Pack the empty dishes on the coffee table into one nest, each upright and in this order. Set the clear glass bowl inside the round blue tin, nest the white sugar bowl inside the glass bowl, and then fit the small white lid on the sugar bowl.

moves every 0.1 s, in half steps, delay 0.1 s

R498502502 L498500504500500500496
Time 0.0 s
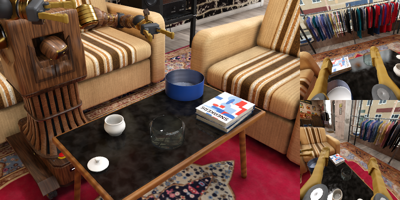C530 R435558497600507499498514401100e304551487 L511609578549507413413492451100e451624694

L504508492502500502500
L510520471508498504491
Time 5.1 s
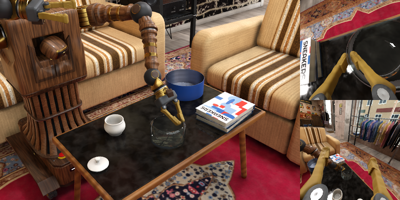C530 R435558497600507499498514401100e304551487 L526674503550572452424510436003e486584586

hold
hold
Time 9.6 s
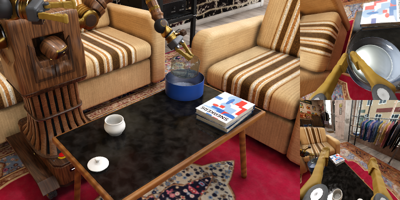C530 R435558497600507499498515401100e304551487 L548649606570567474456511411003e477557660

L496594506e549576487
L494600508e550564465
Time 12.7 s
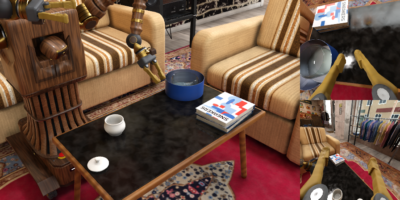C530 R435558497600507498497514401100e304551487 L505656560552575460439501421025e481550617

L394504400499514514500
L394502402499514514500e452484393
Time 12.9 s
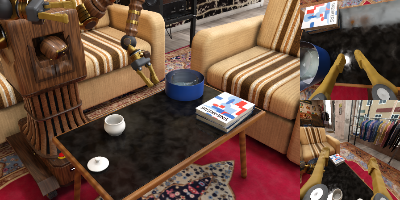C530 R435558497600507498497514401100e304551487 L496656551548577458436499423025e479549609

L396502402499514514500
L396502400499514514500
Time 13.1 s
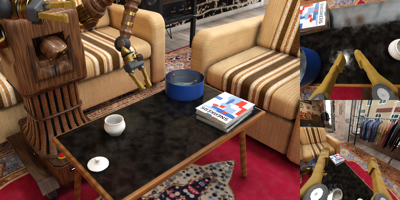C530 R435558497600507498497514401100e304551487 L488656543544579456433496426025e475548600

L396504398499512516500
L396504398499512516500
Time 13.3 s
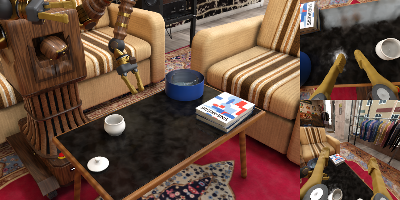C530 R435558497600507498497514401100e304551487 L479656534539580455431493428025e471548593

L396506398501514514500e429498410
L398516402501514514500e429508410
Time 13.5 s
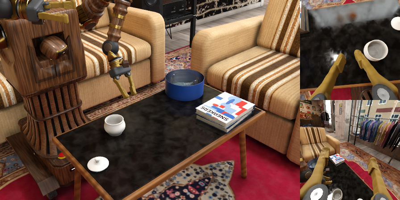C530 R435558497600507498497514401100e304551487 L471657526534582454429490430025e466548586

L402530403499514514500e437522411
L413540417499512514507
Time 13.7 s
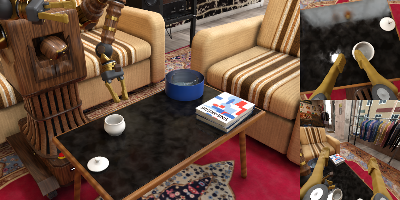C530 R435558497600507499498514401100e304551487 L462658517529584453427488433025e460549578

L432544436499510510500
L456536460498508506500
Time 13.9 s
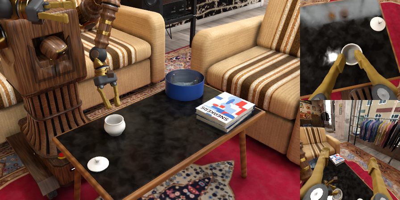C530 R435558497600507499497514401100e304551487 L455661510524584452425485436032e457552573

L479524481498504504500
hold
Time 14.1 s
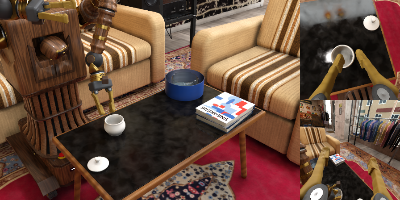C530 R435558497600507499498514401100e304551487 L451664506521585451424483437032e457555570

hold
L500504504
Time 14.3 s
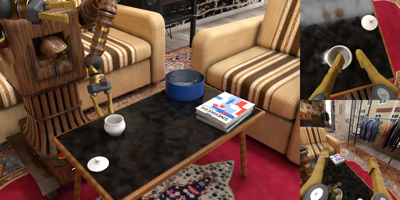C530 R435558497600507499498514401100e304551487 L451664506521585451424482438032e458555570

hold
hold
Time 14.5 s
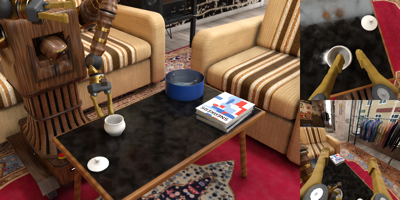C530 R435558497600507499498514401100e304551487 L451664506521585451424482438032e458555570

hold
hold
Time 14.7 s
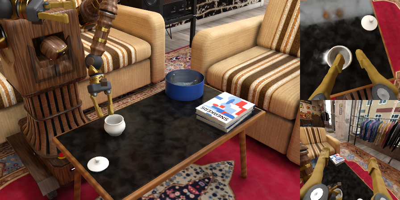C530 R435558497600507499498514401100e304551487 L451664506521585451424482438032e458555570

hold
L500506506
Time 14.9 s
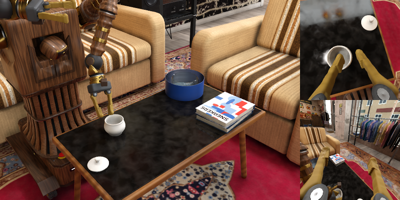C530 R435558497600507499498514401100e304551487 L451664506521585451424482438032e458555570

hold
hold
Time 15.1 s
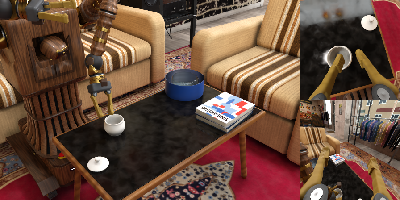C530 R435558497600507499498514401100e304551487 L451665506521585451424482438032e458556570

hold
L500518500
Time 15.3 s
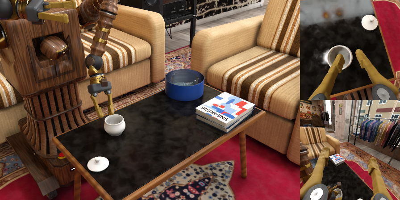C530 R435558497600507499498514401100e304551487 L451665506521585451424482438032e458556571

L500534496
L500556492
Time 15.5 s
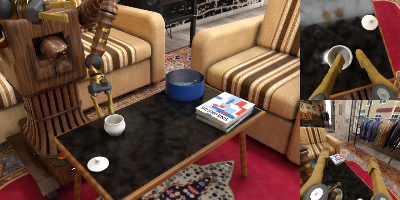C530 R435558497600507499498514401100e304551487 L451666506521585451424482438032e459558570

L498566492
L498564492
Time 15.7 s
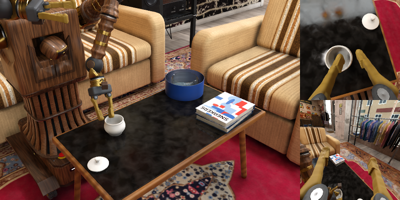C530 R435558497600507499498514401100e304551487 L451670505520585451424482438032e460562567

L496552496
L496532498
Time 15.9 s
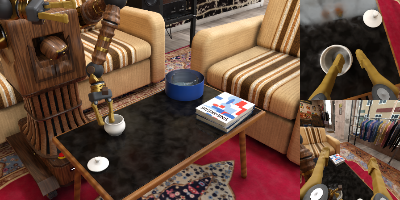C530 R435558497600507499498515401100e304551487 L451675504520585451424482438032e461567566

hold
L498506502
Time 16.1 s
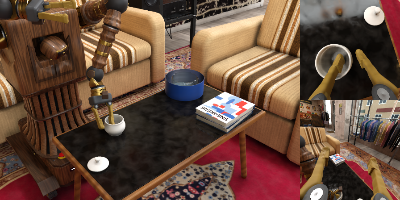C530 R435558497600507499498514401100e304551487 L451678504521585451424482438032e462569565

L498504504500500500468
hold
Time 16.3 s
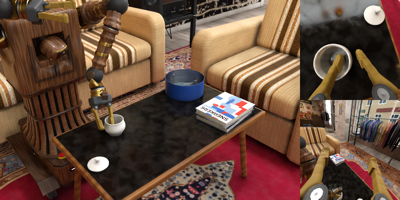C530 R435558497600507499498514401100e304551487 L451678503521585451424482438032e462569565

hold
hold
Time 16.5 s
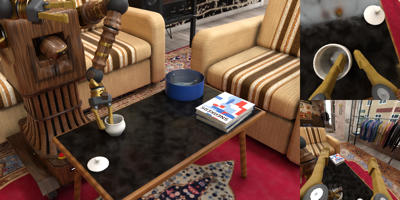C530 R435558497600507499498514401100e304551487 L451678504521585451424482438005e462569565

hold
hold
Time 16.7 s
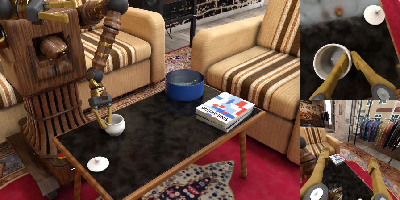C530 R435558497600507499498514401100e304551487 L451678504520585451424482438004e462569565

hold
hold
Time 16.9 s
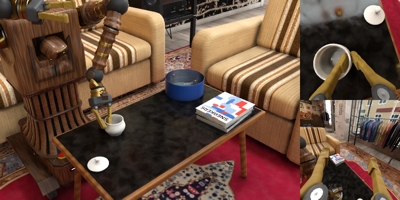C530 R435558497600507499498514401100e304551487 L451678504520585451424482438004e462569565

L500480504500498498500
L500454504500494498500e466446506
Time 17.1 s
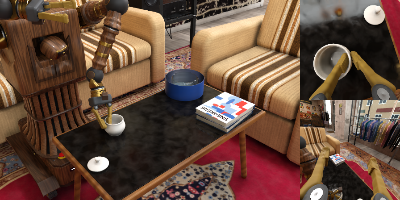C530 R435558497600507499498514401100e304551487 L451678504520585451424482438004e462569565

L502416504500490498500
L507392510502486500500
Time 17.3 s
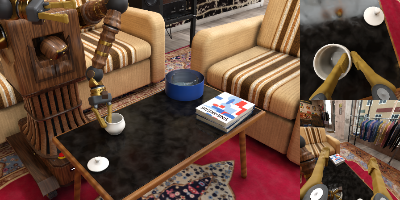C530 R435558497600507499498514401100e304551487 L451674504521584451425482436004e459563566

L526388529502482500500
L547400549502480500500
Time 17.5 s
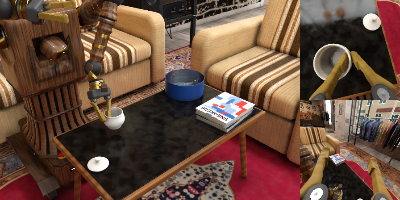C530 R435558497600507499498515401100e304551487 L452665504523585452428482433004e455553570

L572430570500480500500
L589460585500480500500e528456571
